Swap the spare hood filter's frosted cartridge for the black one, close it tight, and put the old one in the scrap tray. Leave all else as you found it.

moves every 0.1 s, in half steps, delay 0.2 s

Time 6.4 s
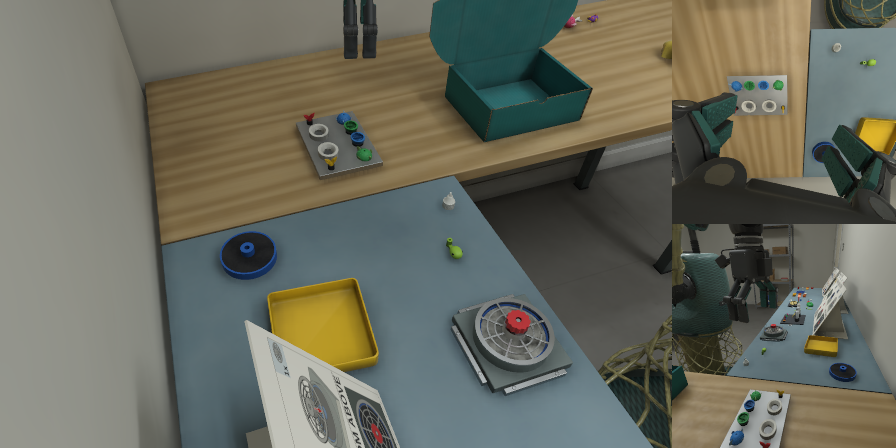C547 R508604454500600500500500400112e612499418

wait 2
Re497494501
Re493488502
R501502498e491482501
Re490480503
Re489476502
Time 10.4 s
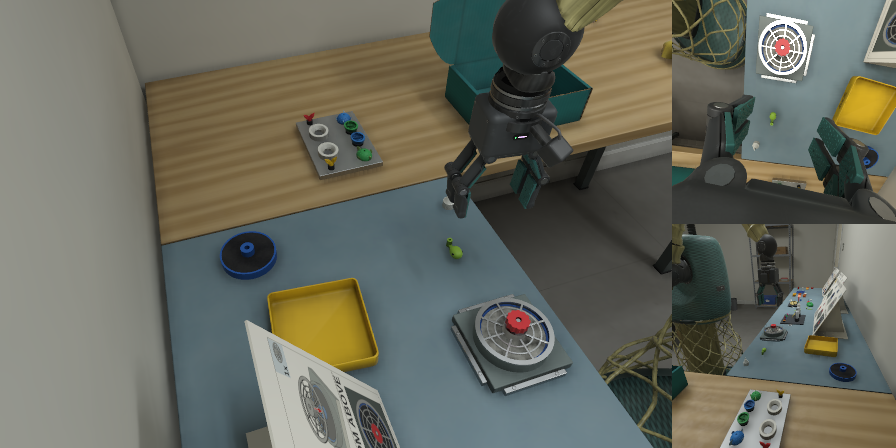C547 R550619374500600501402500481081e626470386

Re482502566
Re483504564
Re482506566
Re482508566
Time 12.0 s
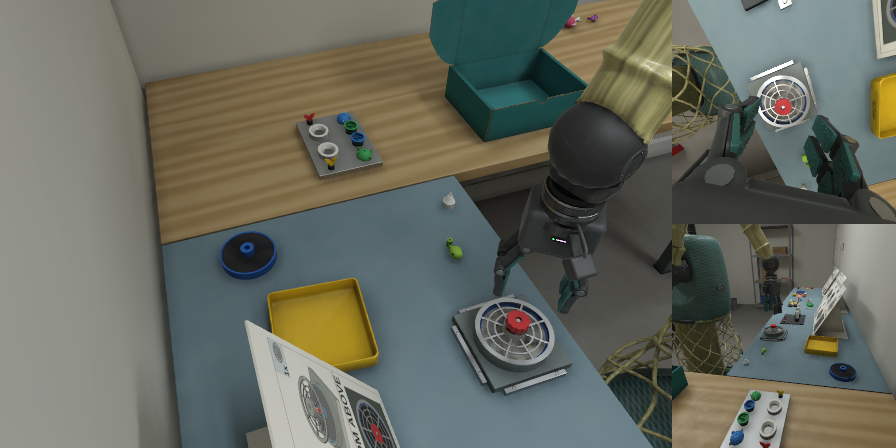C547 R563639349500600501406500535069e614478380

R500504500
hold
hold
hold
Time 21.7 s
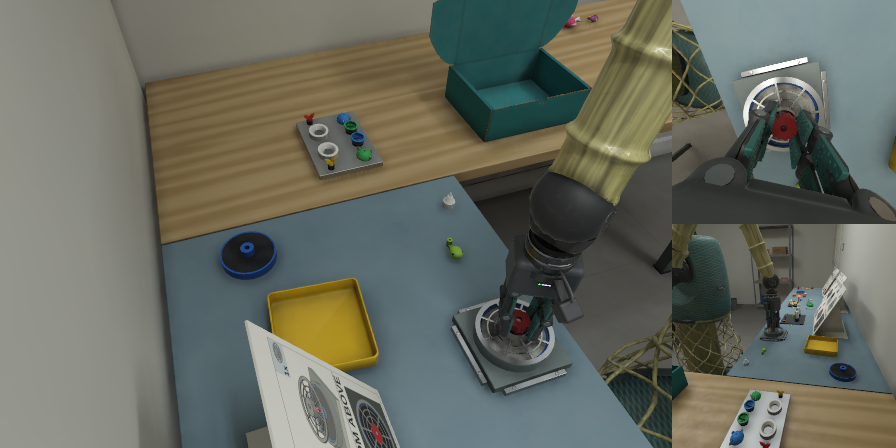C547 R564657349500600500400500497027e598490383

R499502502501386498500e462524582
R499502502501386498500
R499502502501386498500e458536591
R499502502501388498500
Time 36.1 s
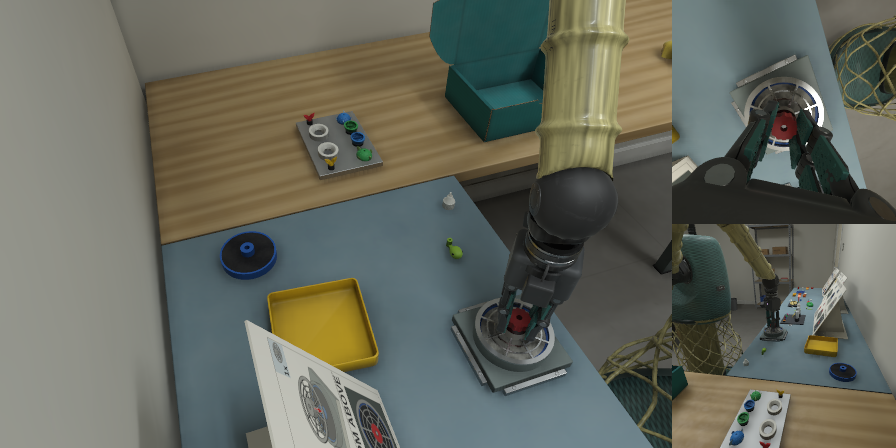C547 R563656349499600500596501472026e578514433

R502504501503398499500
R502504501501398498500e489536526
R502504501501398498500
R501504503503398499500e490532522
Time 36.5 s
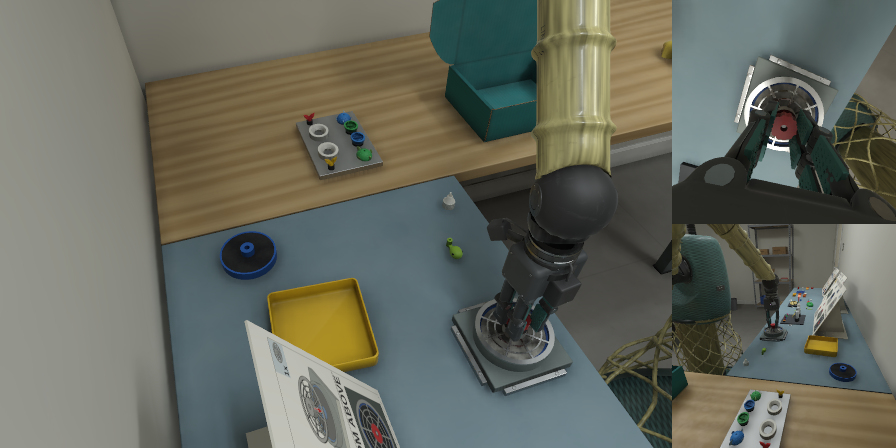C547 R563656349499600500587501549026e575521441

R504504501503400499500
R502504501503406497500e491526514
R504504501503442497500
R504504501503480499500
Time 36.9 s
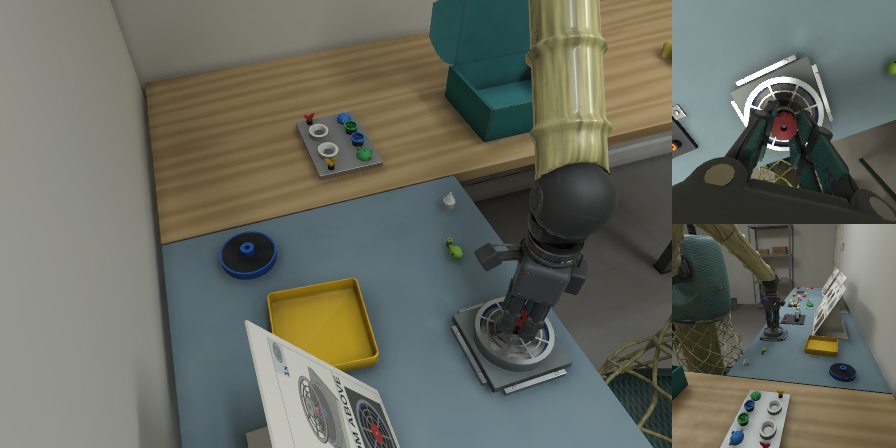C547 R563656349499600499519501598026e573529447

hold
hold
R500500500500500500500
hold
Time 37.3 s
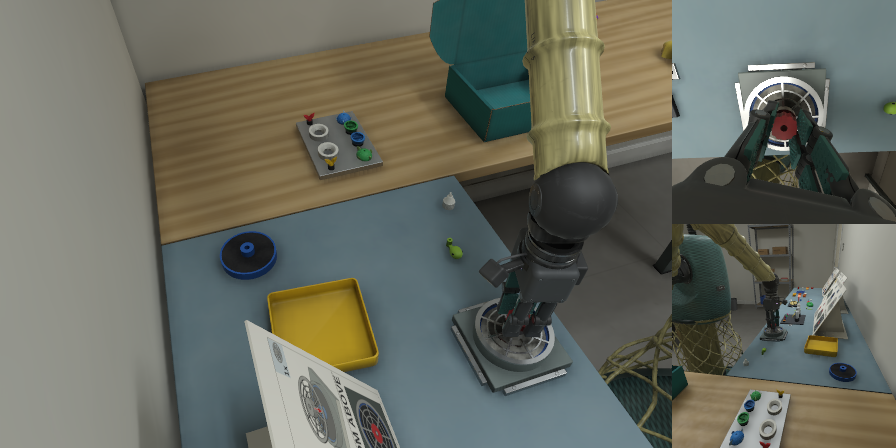C547 R563656349499600499501501600026e573530448

hold
hold
R500500500500500500500
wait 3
R500500500500504500513
R502502501503516499500
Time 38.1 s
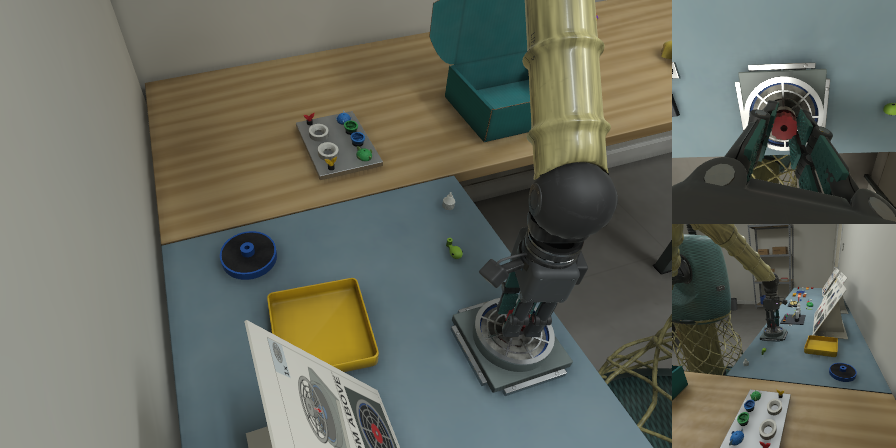C547 R563656349499600499500501600026e573530448

R502504501503534499500
R502502501500562500500e502490490
R502500501500588500500
R502500501500600500500e507476481
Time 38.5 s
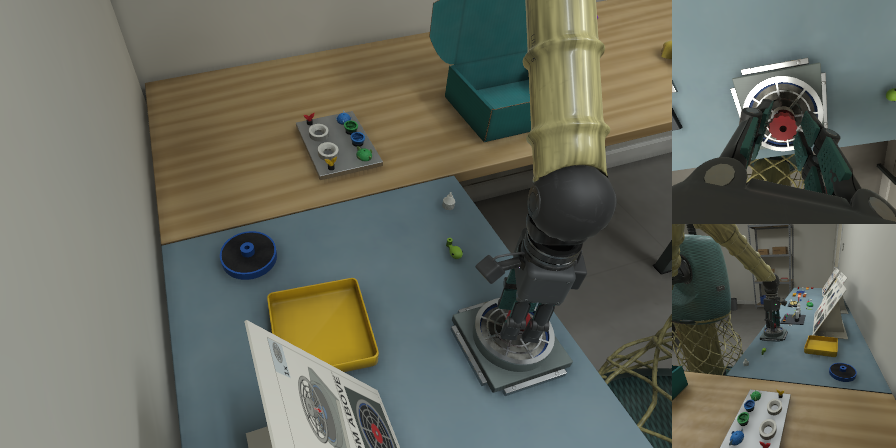C547 R563656349500600500527500596039e573528446

R501500498499602502500e507474479
R501498498499602502500
R500498500500602500500e510470474
R500498500500602500500e510472472
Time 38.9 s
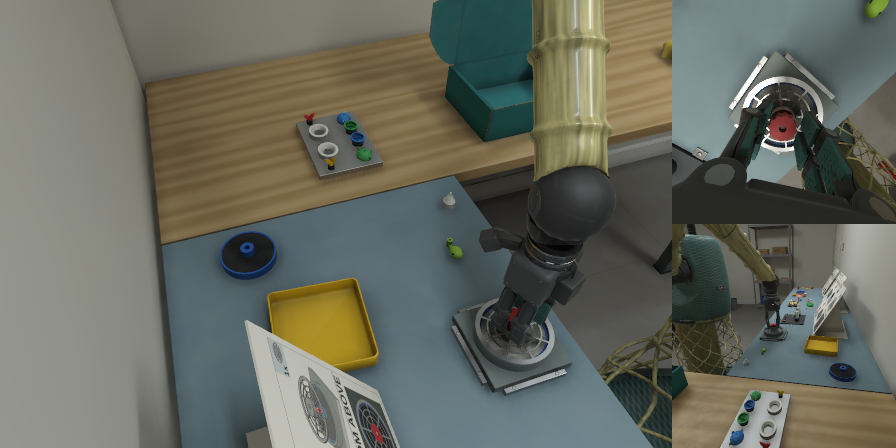C547 R564656350500600500587500549039e575522441

R500500500502604501500e510468467
R499498497502606501500
R501500498500606500500e515462459
R500498500499608502500e518460457
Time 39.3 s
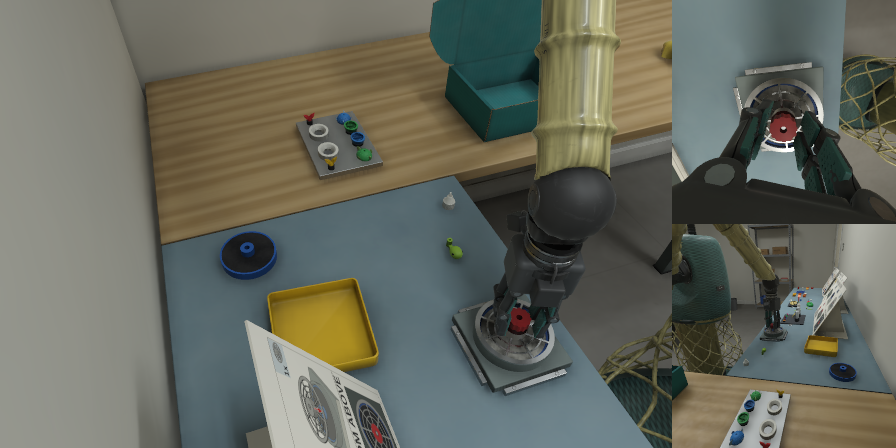C547 R564656349500600500596500472039e577515433

R500498500499610502500
R500498500499610502500e523456442
R501498498500612500500
R500500500500612500500e529458432
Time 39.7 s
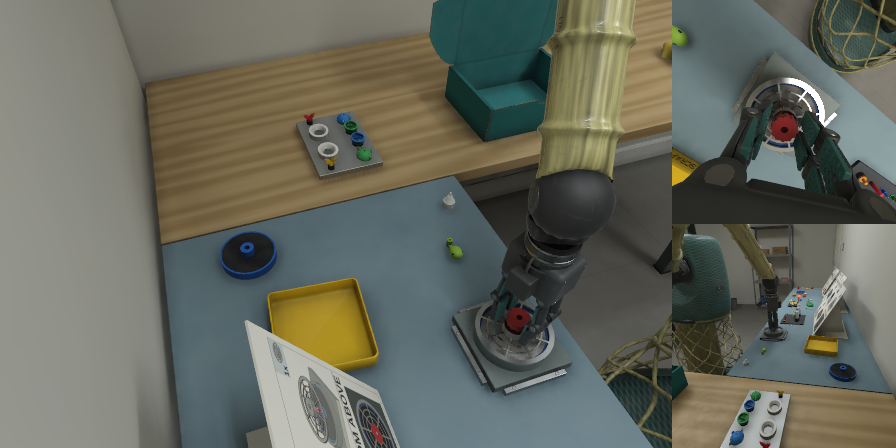C547 R564656350500600500553500415039e580507425

R500500500500610500500
R501498498500610500500e532460422
R499496497499612502500e533464420
R500498500499612502500
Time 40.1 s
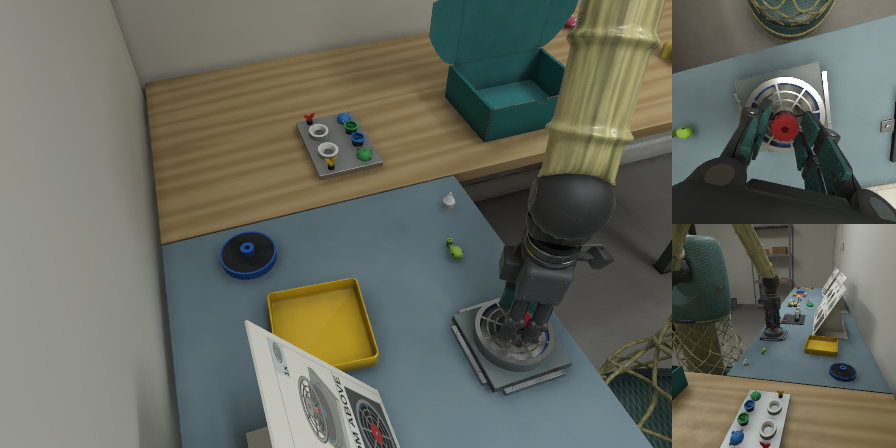C547 R564656349500600500460500409039e589496406

R500500500500612500500
R500500500500610500500e532482431
R501500498500610500500
R500498500500610500500
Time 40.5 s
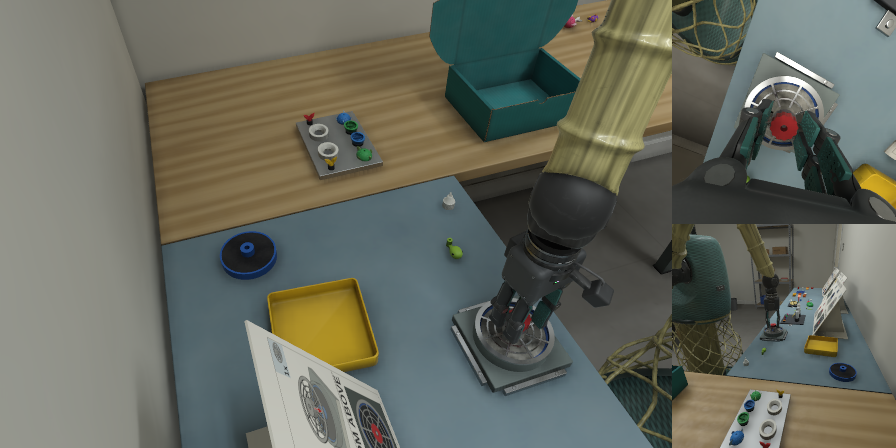C547 R564656349500600500404500471039e596490389

R500498500500610500500e527490442
R501498498499592502476
R500500500499538502500
R500500500500478500500
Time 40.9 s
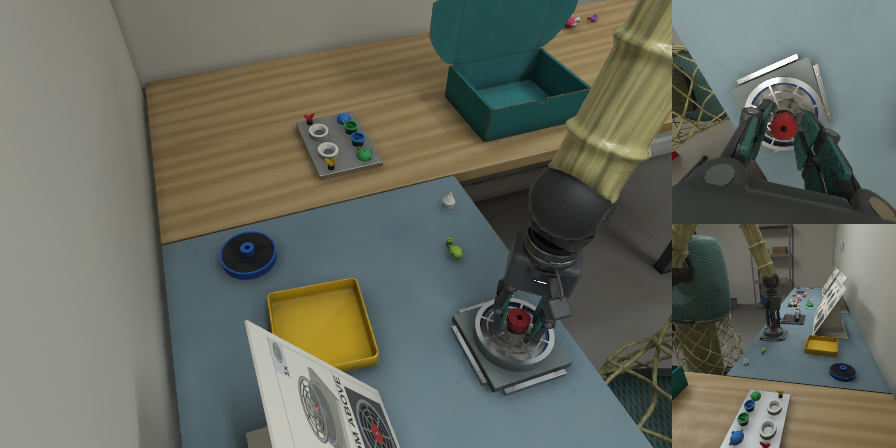C547 R564656349500600500413500549039e602488376

R500500500501428498500e481504542
R500500500500398500500
R500500500500388500500e469510568
R500500500500388500500
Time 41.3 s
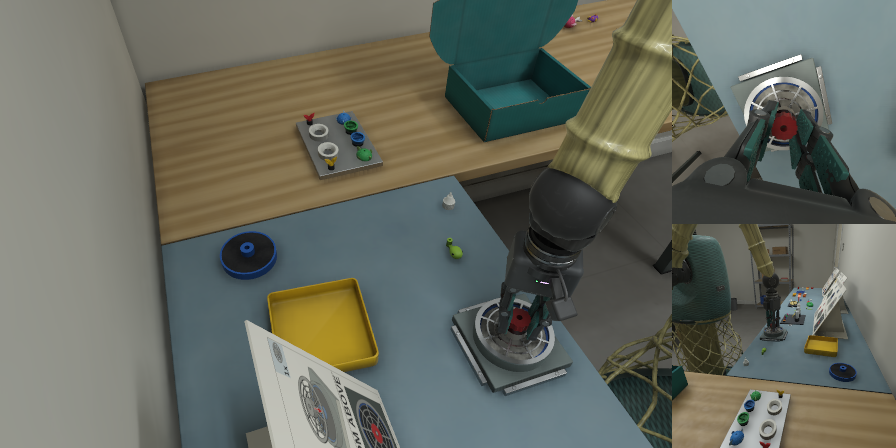C547 R564656349500600500400500508027e600489382

R500502500501388498500e463520578
R500502500501388498500
R499502502501388498500e462532588
R499502502501388498500
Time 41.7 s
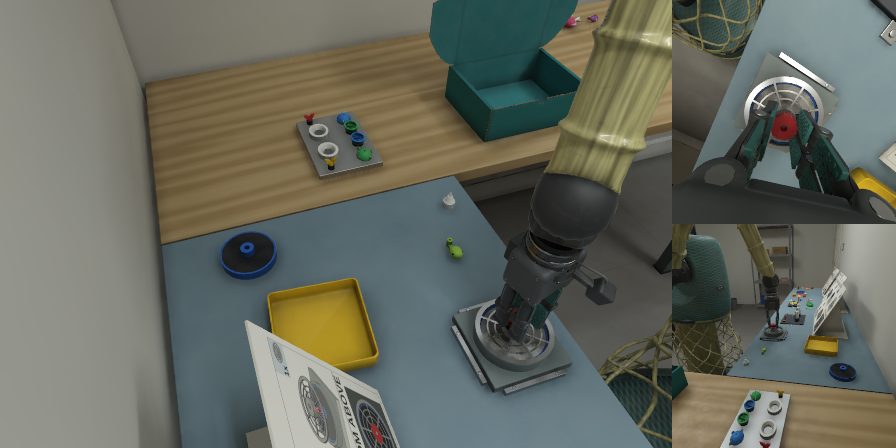C547 R564656349499600500422500437027e594491393

R499502502501388498500e459544589
R499502502501388498500
R500502500501388496500e464552581
R500504500503390497500e467554573
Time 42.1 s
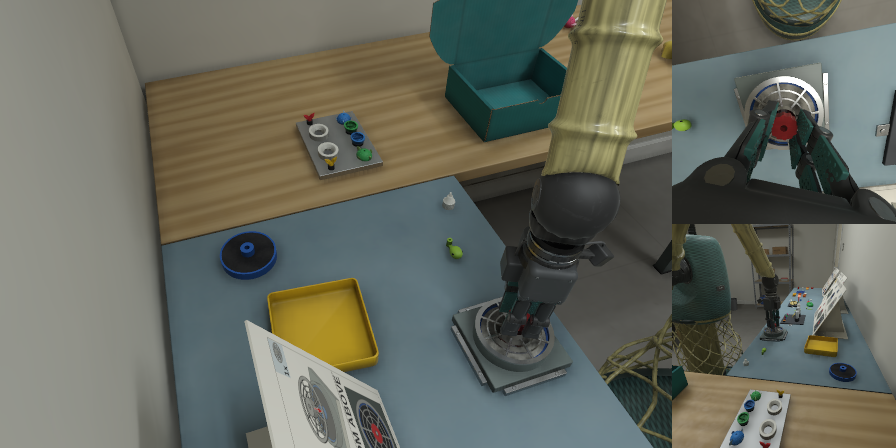C547 R564656349499600500508500400027e585500416

R502504501501392498500
R501504503501392498500e478546556
R501504503501394498500
R501504503501394498500e482544544
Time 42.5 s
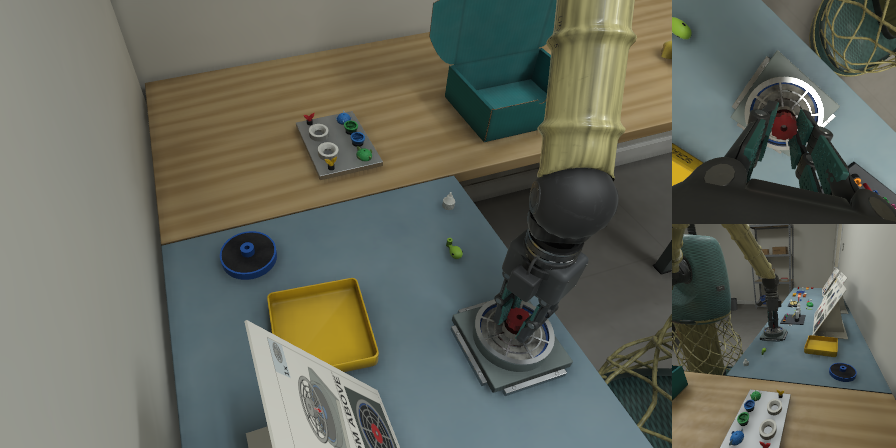C547 R564656349499600500580500440027e579511430

R502504501501396498500e481544540
R502504501501398498500
R502502501503398499500e487536529
R502502501503398499500
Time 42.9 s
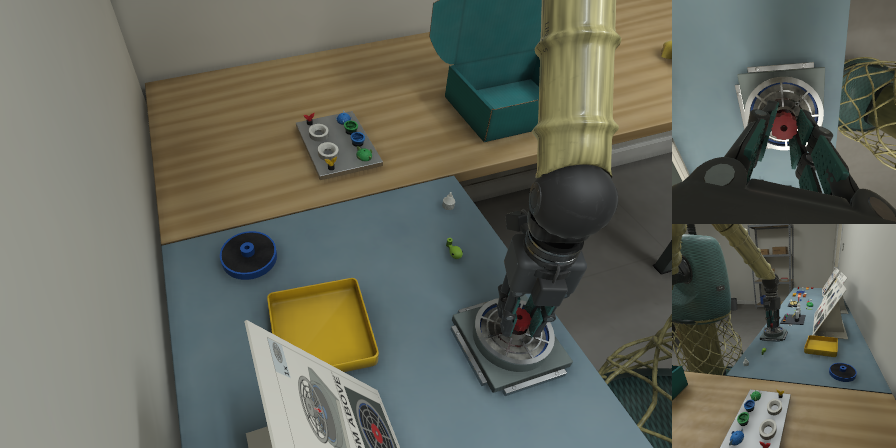C547 R563656349499600499599501515027e576519439

R501502503501398498500e490532526
R502502501501398498500
R502500501501400498500e492530523
R502500501501398498500
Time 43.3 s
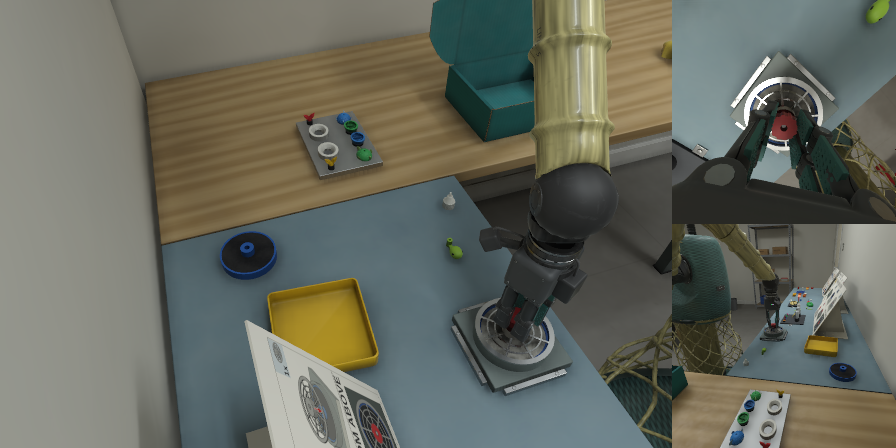C547 R563656349499600500559501581027e574526444

R502502501501410498500e494524517
R504502501501450498500
hold
hold
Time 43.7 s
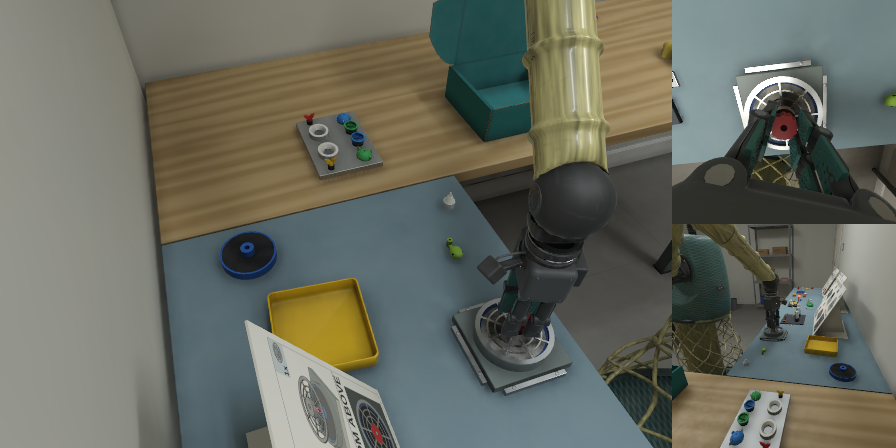C547 R563655349500600500502500600027e573531448

R502476501502504501500
R494456500502508501500
R466460500501516498500e509488510
R431482496501522498500e497510503
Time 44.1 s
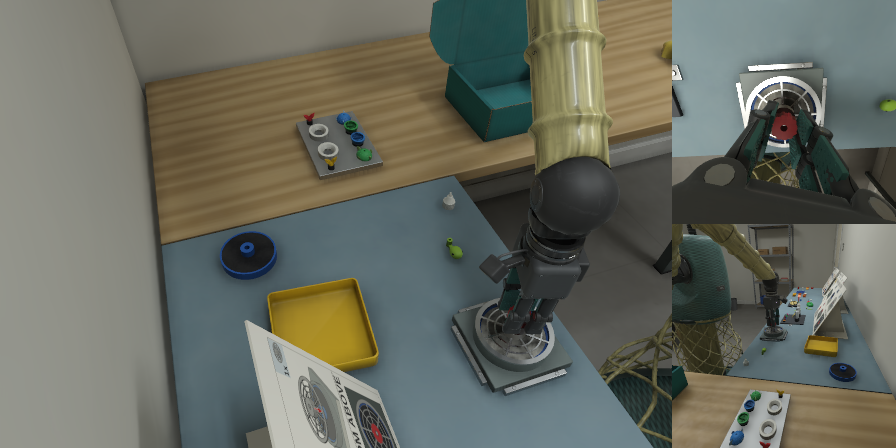C547 R563651349499600500504500600027e575527449

R401512496500528500500e485524488
R389532496499532502500e476534479
R400546496499530502500e472540473
R418554496499526502500e472542471
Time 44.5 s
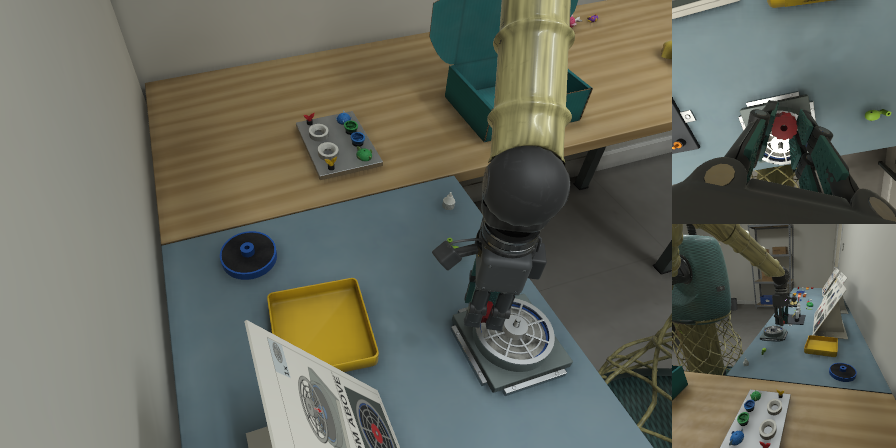C547 R546651349501600500521499598027e573530448

R452566498499522502500e475540474
R483572500501516503500e480536480
R498556499501508504500
R503534499
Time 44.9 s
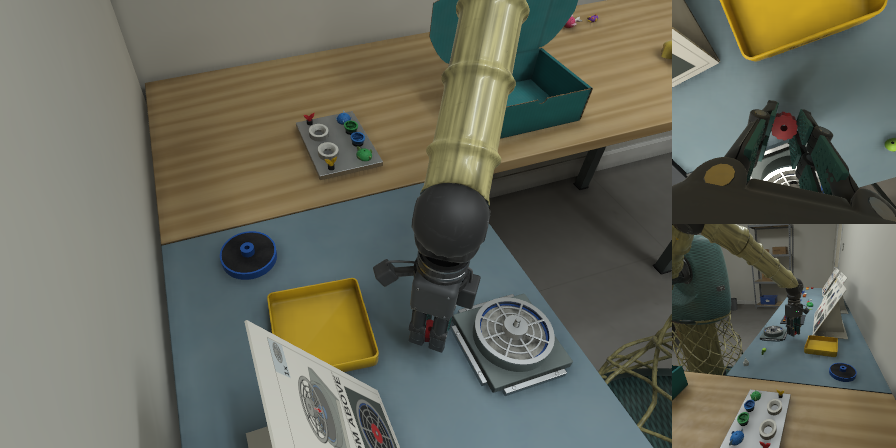C547 R531666348501600501540499592027e566542442

R503516499
hold
hold
R503504499
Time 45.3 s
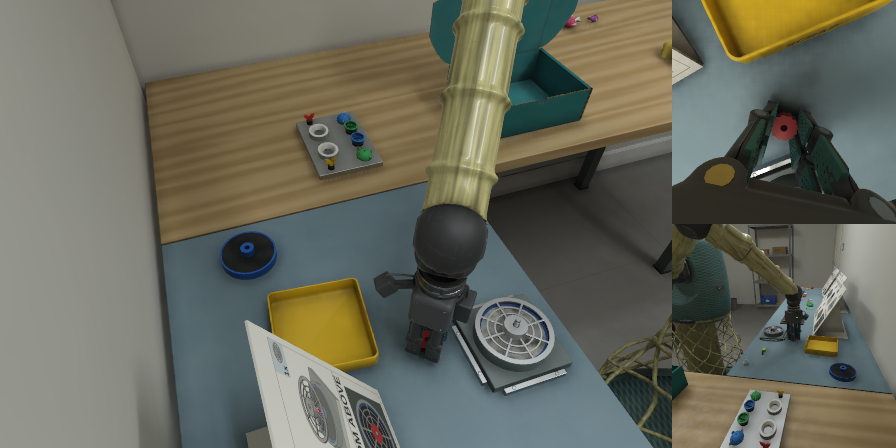C547 R531669348499600500541500591027e565543440

R503500499501500498518
hold
hold
hold
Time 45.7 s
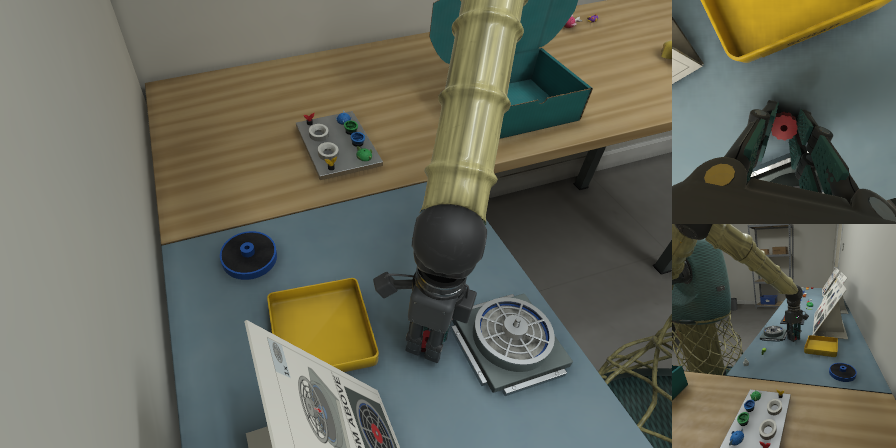C547 R532669348500600500541500591032e565543440

hold
hold
R500478500
R503454499
R515426499e522460523
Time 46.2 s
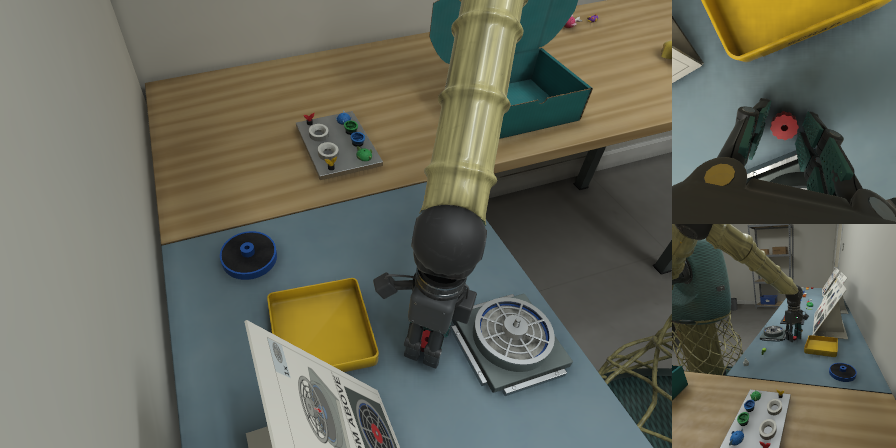C547 R532668348500600501541499591045e566542440

R536412500500500500504e530448530
R565422502e535442527
R592440504e534444523
R601462503e530454517
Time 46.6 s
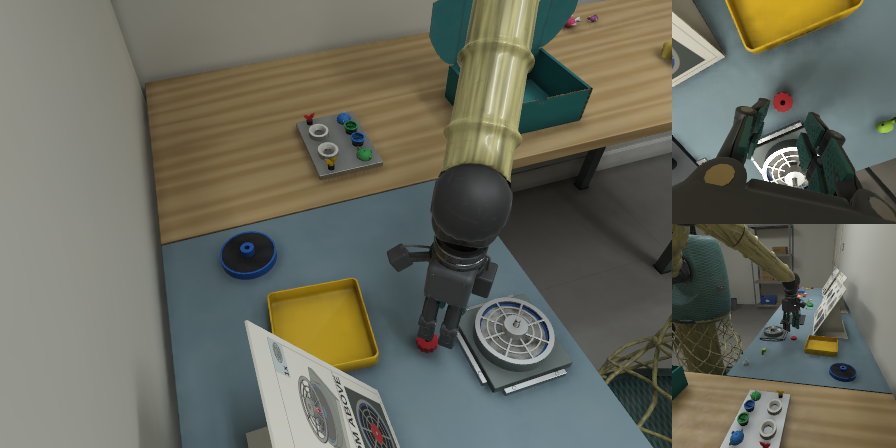C547 R540651348499600500541500591049e572531446

R597480503e522464510
R578506503e510484502
R552524502e498498493
R530532500501500498503e491510490
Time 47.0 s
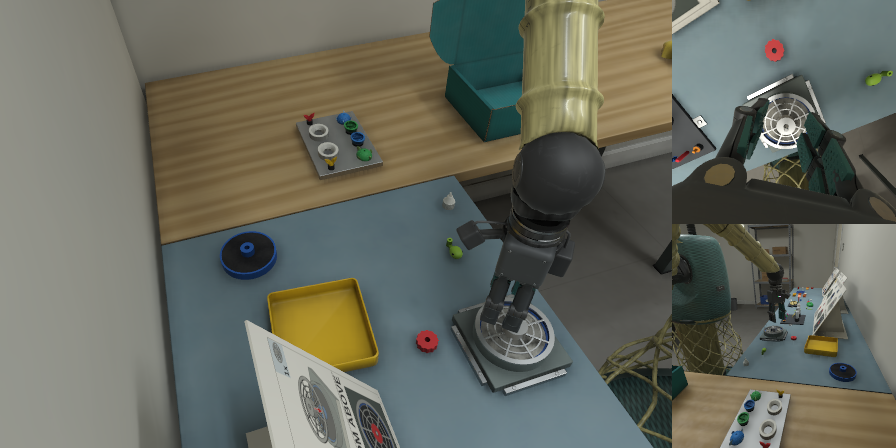C547 R560646349499600500540500591049e577523448

R511526500
R502516501
R500508500
hold
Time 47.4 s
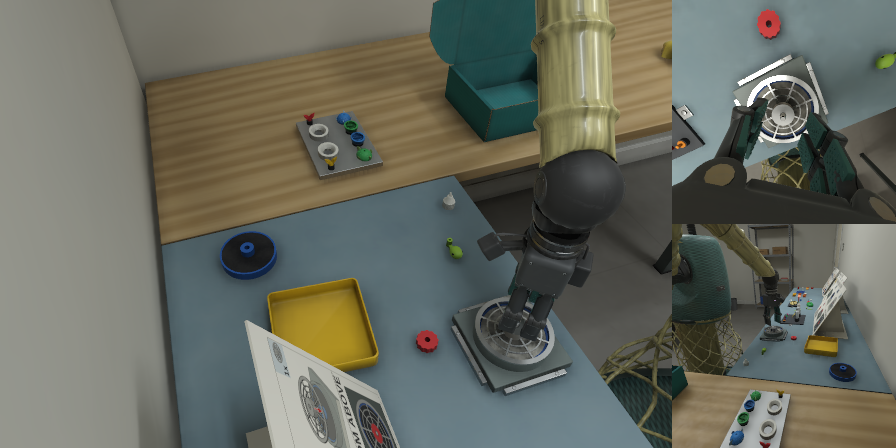C547 R564652350500600500541500591052e575525446

hold
hold
R498516499500500500496
R498534499500500500495
R499534497
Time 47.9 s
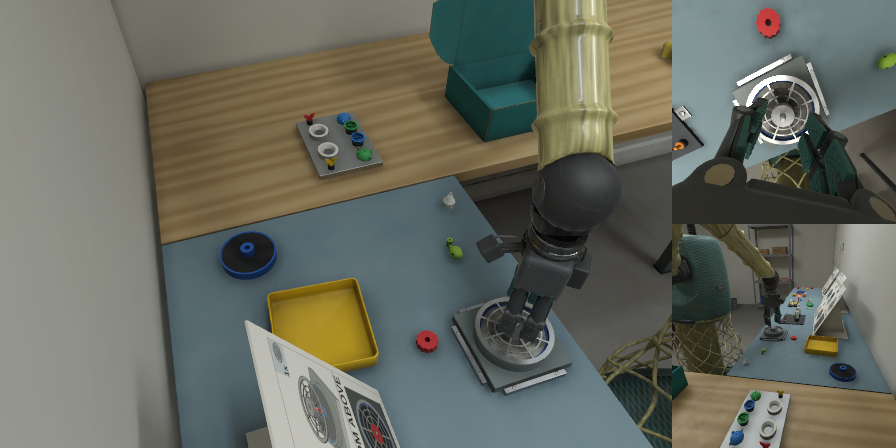C547 R564653349500600500541500591052e575525445

R501524498
R501512498
R500506500
hold
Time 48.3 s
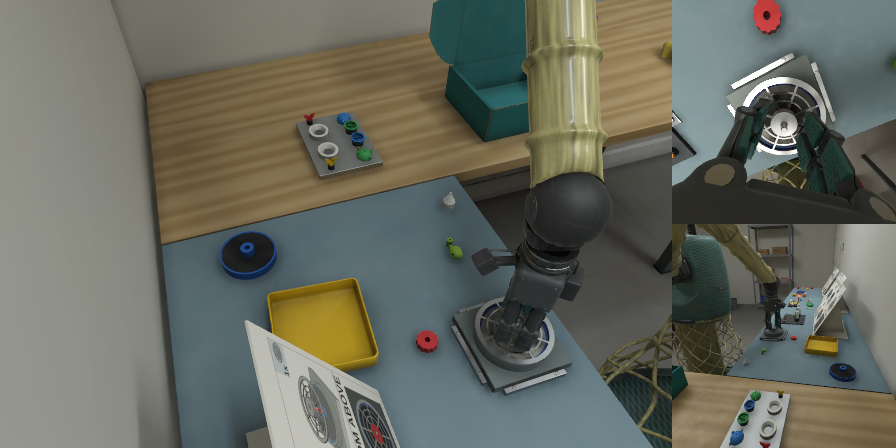C547 R563659349500600500541500591047e572528443

hold
R501500498500500500471
hold
R500500500
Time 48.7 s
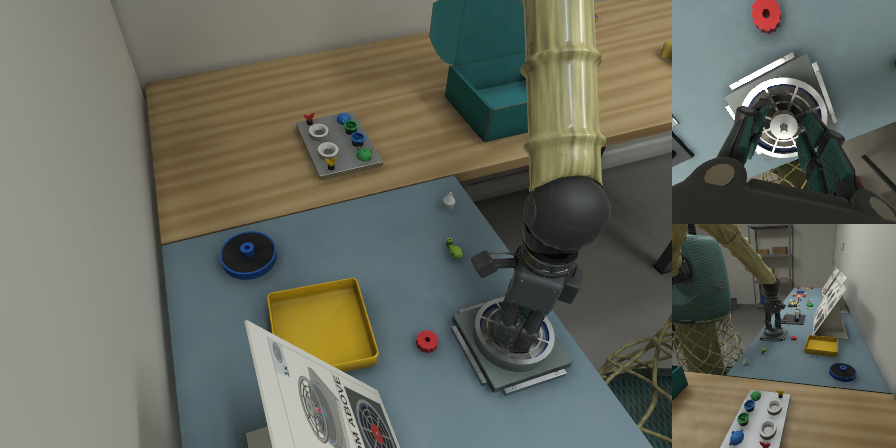C547 R563660349500600500541500591047e572528443

Re499506508
hold
hold
hold
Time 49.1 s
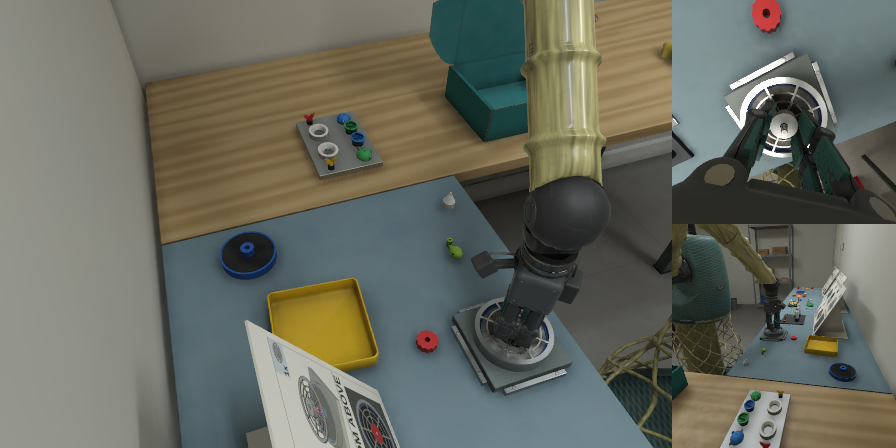C547 R563660349500600500541500591031e572529444

R501476498
R500452500
R490434509e527470531
R477434522e529476544
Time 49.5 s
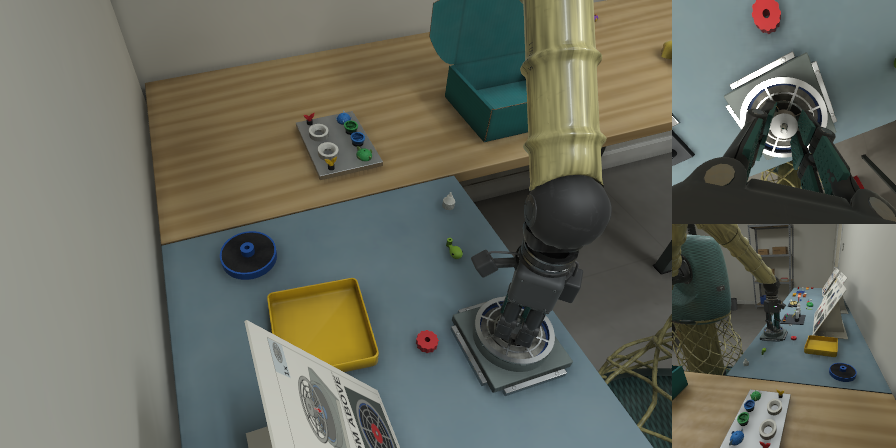C547 R563656349500600500541500591031e574526445

R453462542e523496553
R429496561e514518556
R414516573e509532558
R409518580e508532554
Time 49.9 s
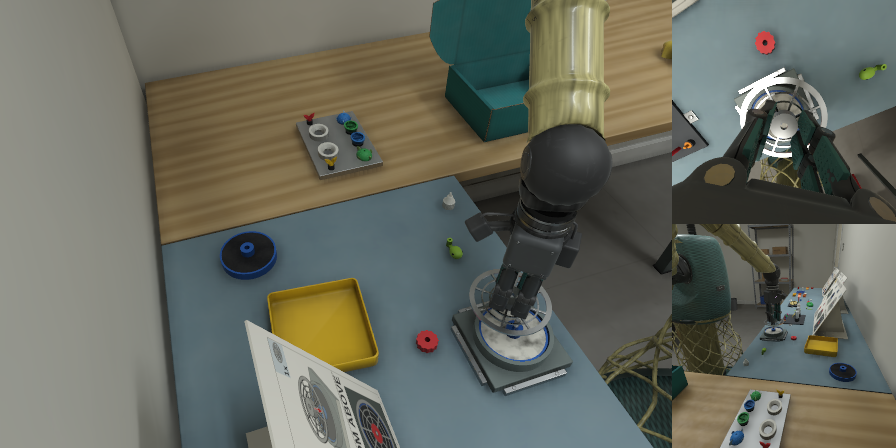C547 R556646356500600500540500591031e579525456

R409518580e509532550
R413522575
R428540563
R449558547
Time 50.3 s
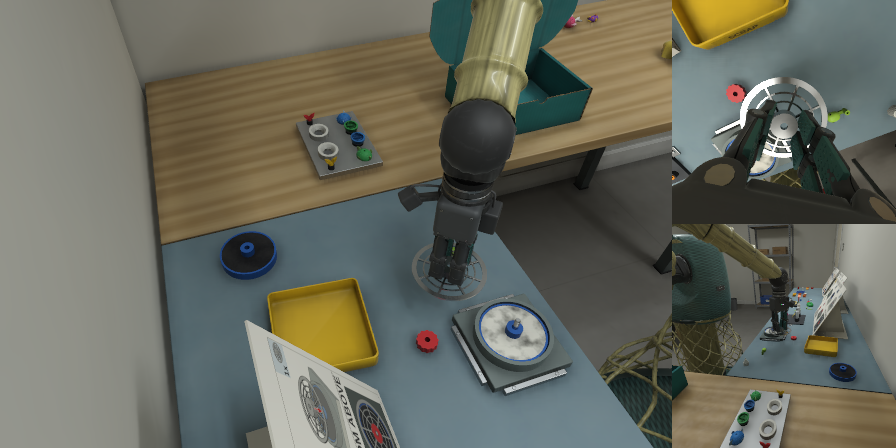C547 R538649371500600500540500591031e580531465

R475570523e481542500
R492570505e477542492
R500554500
R501530498
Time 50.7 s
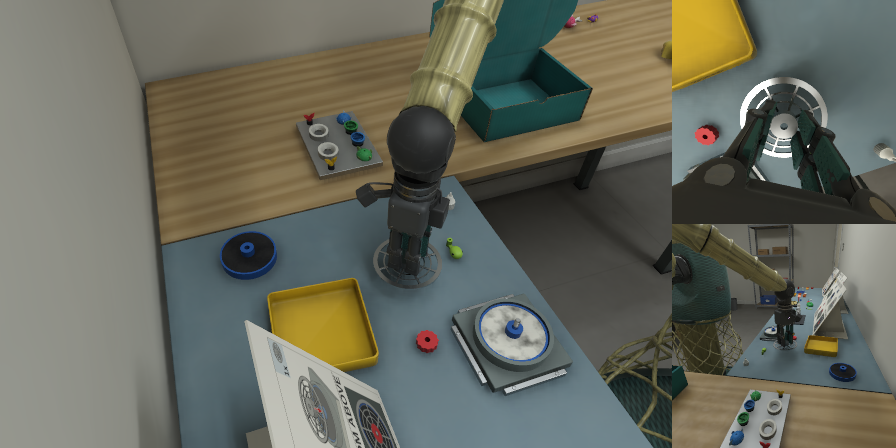C547 R526663382500600500541500591031e577542468

R501512496
R503506499
hold
hold
